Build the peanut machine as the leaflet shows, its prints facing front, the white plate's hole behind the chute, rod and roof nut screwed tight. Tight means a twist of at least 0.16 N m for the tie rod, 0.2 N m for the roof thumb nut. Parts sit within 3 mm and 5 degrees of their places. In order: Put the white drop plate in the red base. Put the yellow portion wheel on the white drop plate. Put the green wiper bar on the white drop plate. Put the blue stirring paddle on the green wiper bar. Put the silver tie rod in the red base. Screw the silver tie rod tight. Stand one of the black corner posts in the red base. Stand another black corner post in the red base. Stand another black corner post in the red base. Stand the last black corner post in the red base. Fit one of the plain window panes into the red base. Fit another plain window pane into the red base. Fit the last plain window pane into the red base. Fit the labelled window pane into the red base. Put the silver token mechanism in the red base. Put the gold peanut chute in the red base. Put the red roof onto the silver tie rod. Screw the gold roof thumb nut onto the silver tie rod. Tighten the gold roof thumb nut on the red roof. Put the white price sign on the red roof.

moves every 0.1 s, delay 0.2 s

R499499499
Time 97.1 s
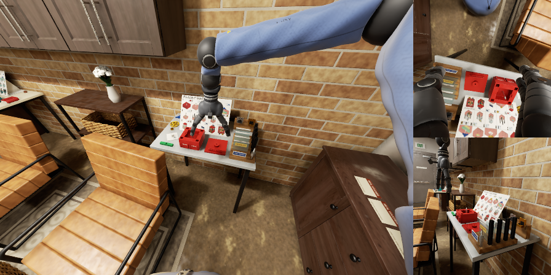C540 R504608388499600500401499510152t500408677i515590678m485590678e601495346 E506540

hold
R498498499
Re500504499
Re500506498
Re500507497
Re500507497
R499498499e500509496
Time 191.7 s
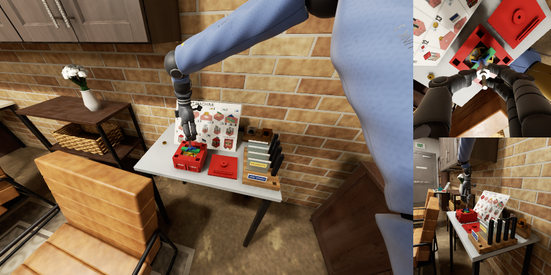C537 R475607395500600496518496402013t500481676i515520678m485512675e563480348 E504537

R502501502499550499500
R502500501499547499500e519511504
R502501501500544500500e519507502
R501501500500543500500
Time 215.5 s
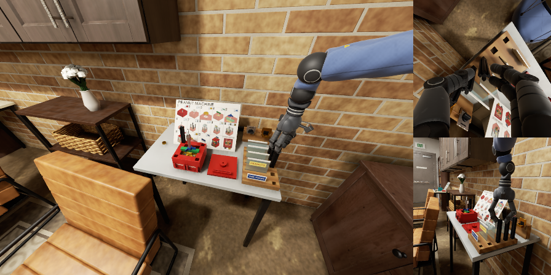C537 R589610378500600500414500449032t500472676i515526678m485526678e657489302 E504537

hold
R499500501t500504500i500496500m500495500
Rt500511500i500489500m500488500
Rt500508500i500492500m500493500
Rt500505499i500496499m500496499
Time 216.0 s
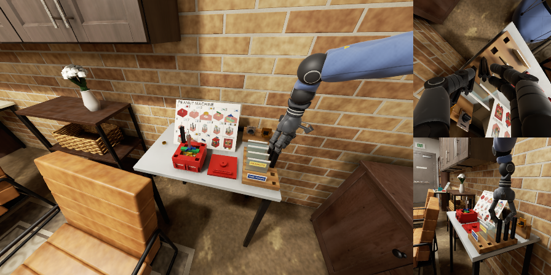C537 R589610378500600500414500449018t500479676i515520678m485520679e657489302 E504537

Rt500510496i500493497m500491496
Ri500493497
Rt500507498i500495499m500492498
Rt500508497i500495499m500491497
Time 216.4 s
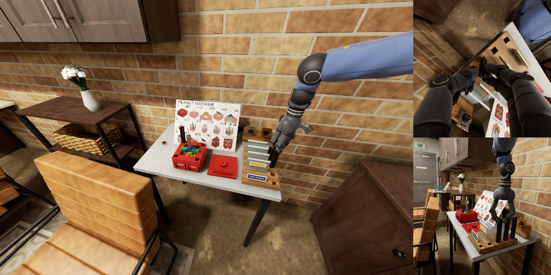C537 R589610378500600500414500449012t500482675i515516677m485518678e657489302 E504537

Rt500510496i500494498m500490497
R499498501
R499489501t500511496i500493498m500489497
R499479501m500489496
R501472502
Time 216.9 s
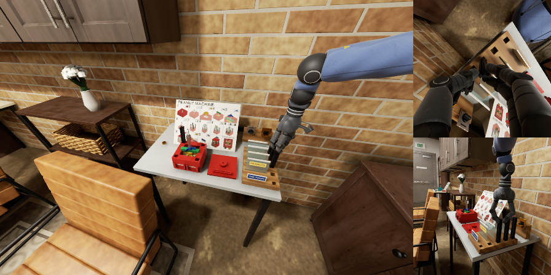C537 R589609378500600500414500449012t500482676i515516677m485517678e657488302 E504537

R502468503e504490484
R503461505t500513495i500491497m500488496e501485483
R500454508t500511496i500492497m500489496e496482486
R486455511e488480495
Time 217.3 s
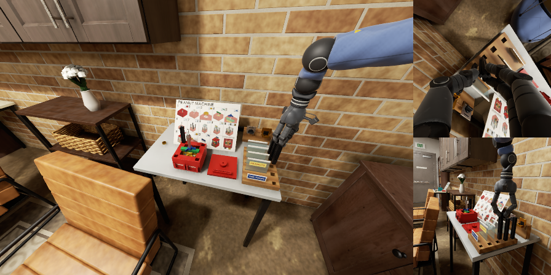C537 R590594379499600501414500449011t500482676i515515677m485517678e656482297 E504537

R470462513t500513494i500491496m500487495e480480505
R456476513t500515494i500490496m500486495e476484515
R448489513t500510496i500494498m500490496e475490521
R446500513500499500500t500511496i500493498m500489496e475495524
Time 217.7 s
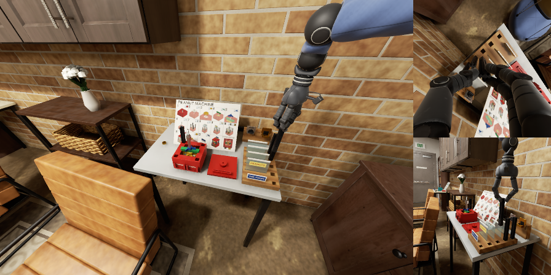C537 R582578383500600501414500449011t500483676i515515677m485517678e645472300 E504537

R446504513t500513495i500492497m500487495e475498525
R446506513t500515494i500490496m500486495e475501526
R446508513i500489496e474503526
R446509514500499501500e472503525
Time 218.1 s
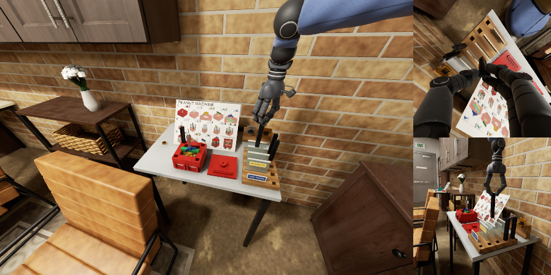C537 R556578388501600500415501448011t500483676i515515677m485517678e629469313 E504537

R446508516i500490496e470504525
R447507517e469505524
R447505518e468505523
R448505519e467505522
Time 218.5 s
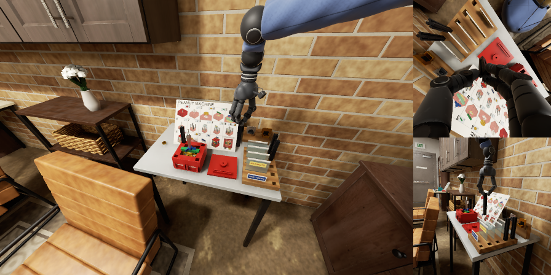C537 R535581394500600500415500447011t500483676i515515677m485517678e611469326 E504537

R448504519e465505520
R448503518500499500500e465505518
R450503516e466506516
R457505513e473506513
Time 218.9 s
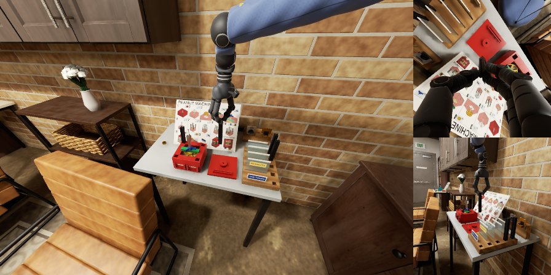C537 R510583402500600499415500447011t500483676i515515677m485517678e591471336 E504537

R466506510t500513494i500491496e481506509
R480510506
R493515503t500511496i500493497m500488496
R499511501t500510496m500489496
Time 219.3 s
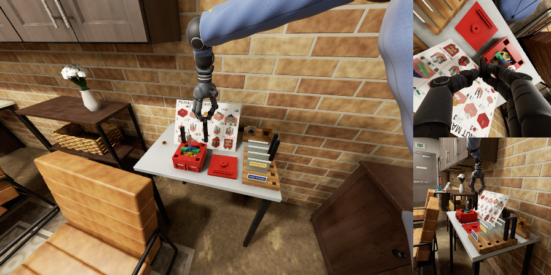C537 R495586406501600499416500447011t500483676i515515677m485517678e578474342 E504537

Rt500509497i500494498m500490496
hold
hold
Rt500510496
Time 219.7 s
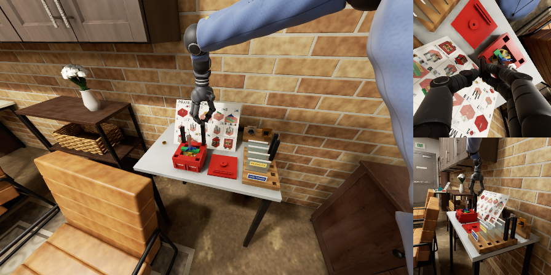C537 R495589406500600500416500446011t500482676i515515677m485517678e578475343 E504537

hold
hold
R499501501500499501500
R499502501
